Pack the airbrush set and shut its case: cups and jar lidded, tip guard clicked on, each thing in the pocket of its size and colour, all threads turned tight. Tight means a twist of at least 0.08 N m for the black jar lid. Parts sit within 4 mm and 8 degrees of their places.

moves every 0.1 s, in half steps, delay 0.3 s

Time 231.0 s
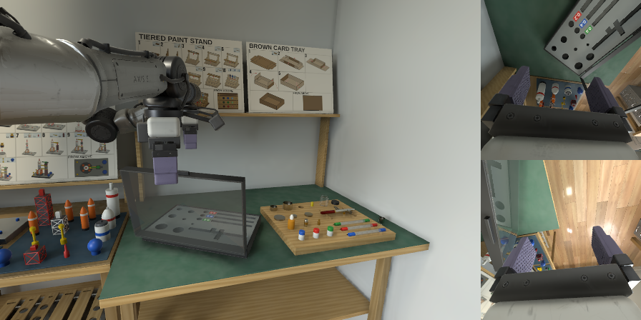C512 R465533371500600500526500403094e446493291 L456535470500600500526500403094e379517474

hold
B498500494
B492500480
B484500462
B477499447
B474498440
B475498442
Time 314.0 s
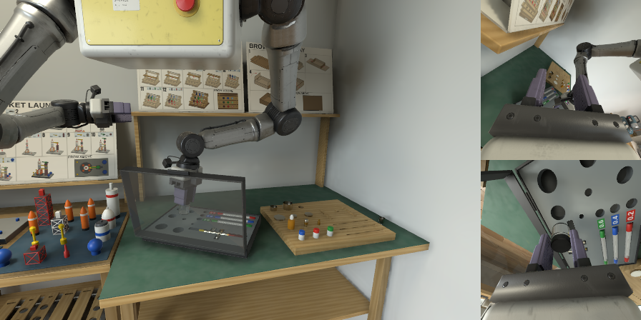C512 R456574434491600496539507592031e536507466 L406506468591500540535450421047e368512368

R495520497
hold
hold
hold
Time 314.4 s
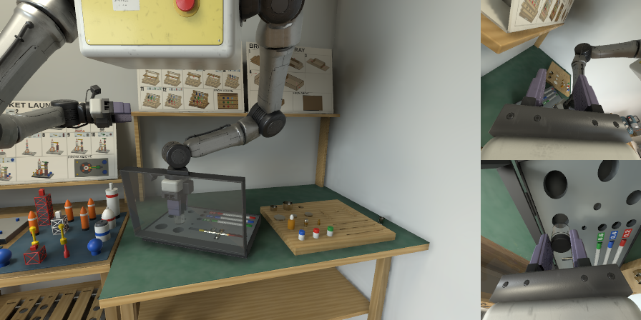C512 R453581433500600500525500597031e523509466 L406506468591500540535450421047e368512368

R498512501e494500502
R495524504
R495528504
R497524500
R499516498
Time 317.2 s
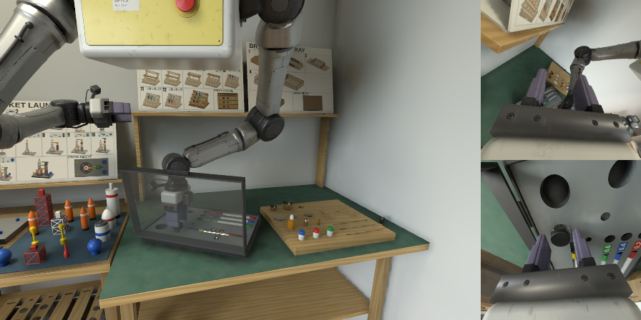C512 R452588433500600500526500597039e522511463 L406506468591500540535450421047e367512368

R616468554500516500500e621444512
R621476550500518500500e623442498
R624486545499518498500e621440486 L500500500
R628496539499516498500e614442474
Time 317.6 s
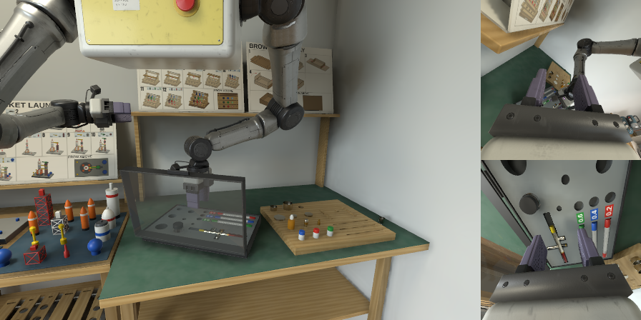C512 R470576442499600500536500593053e542501470 L406506468591500540535450421047e368512368

R630504533500516500500e609444460
R629512525500516500500e603448447
R626518521500514500500e596462427
R622524516500512500500
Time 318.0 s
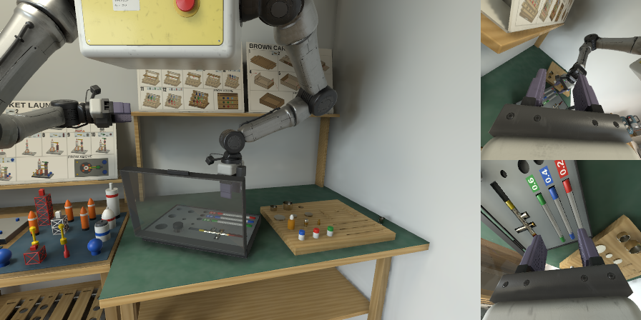C512 R497573452500600500547500588053e568488467 L406506468591500540535450421047e367512368

R607528510
R586530509502502499500
R555532505
R527528502
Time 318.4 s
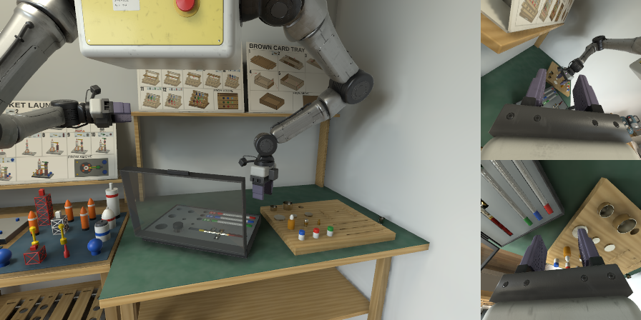C512 R524576457499600500556501583053e588479454 L406506468591500540535450421047e368512368

R508518501
hold
hold
hold
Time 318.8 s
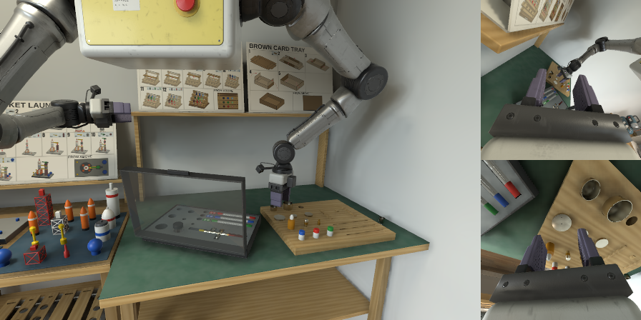C512 R537583458500600500557500582053e593477449 L406506468591500540535450421047e368512368

R498514501
R498532501
R498548501
R500556500
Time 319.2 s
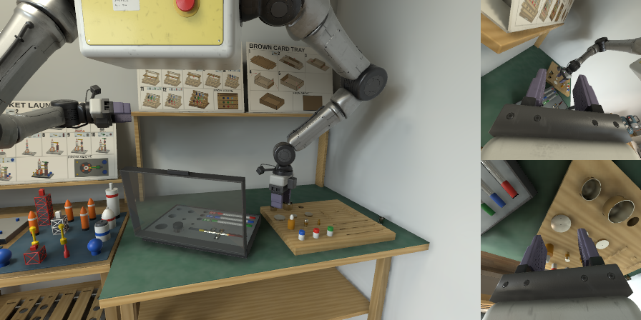C512 R538584458500600500557500582053e593478449 L406506468591500540535450421047e368512368

R500546500
R499530498e483516508
R500514500
hold
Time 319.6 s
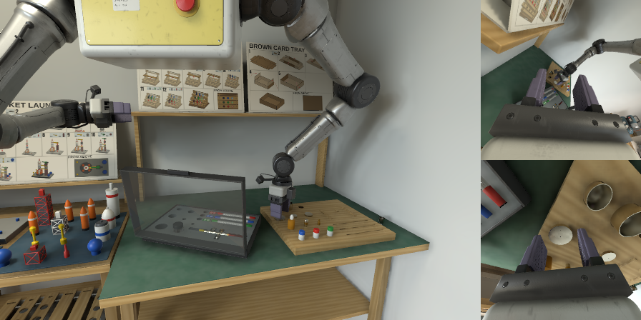C512 R537594459500600500557500582053e589483449 L406506468591500540535450421047e368512368

hold
R500500500500500500480
hold
R500502500
hold
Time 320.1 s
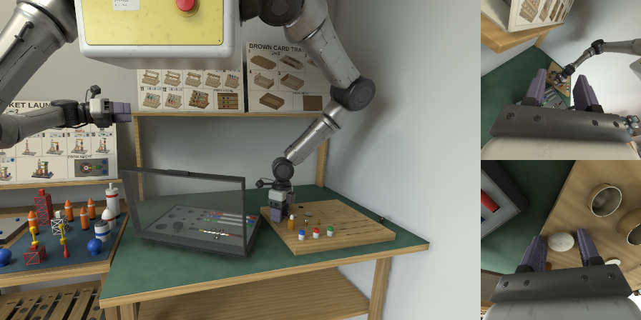C512 R537597459500600500557500582053e586486450 L406506468591500540535450421047e368512368

hold
hold
hold
hold
R500500500500500500492
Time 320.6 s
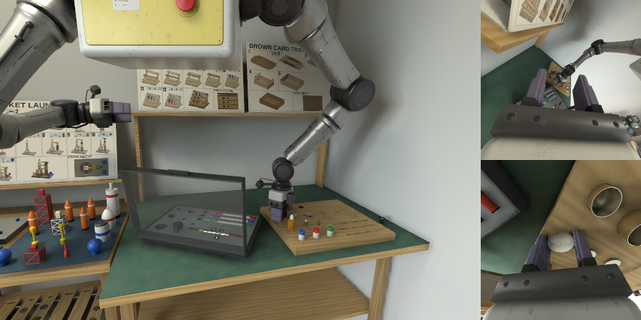C512 R537597459500600500557500582040e586486450 L406506468591500540535450421047e368512368

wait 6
R500478500500502500500
R502456506500508500500
R509430524500518500500
R515416544500526500500
R528422572500530500500
R538444590498532501500e515448516
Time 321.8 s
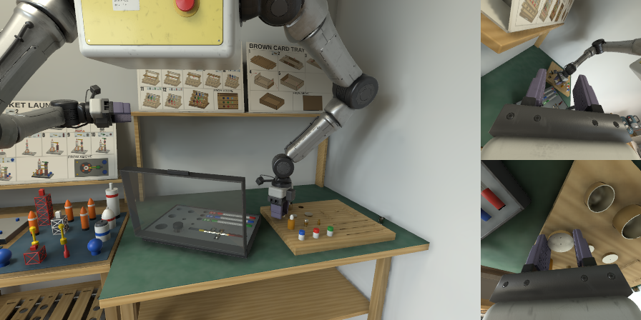C512 R537593459500600500559500581040e588483450 L406506468591500540535450421047e368512368

R535480590498528501500e497472525
R527508576500522500500e487494526
R515526544502514499500
R506528521
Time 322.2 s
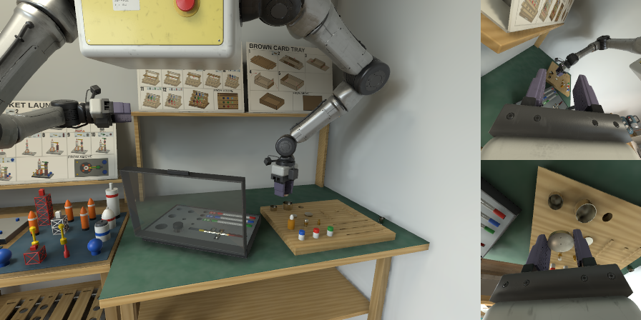C512 R543577473500600500575500566040e595472450 L406506468591500540535450421047e368512368

R502520503
hold
hold
hold
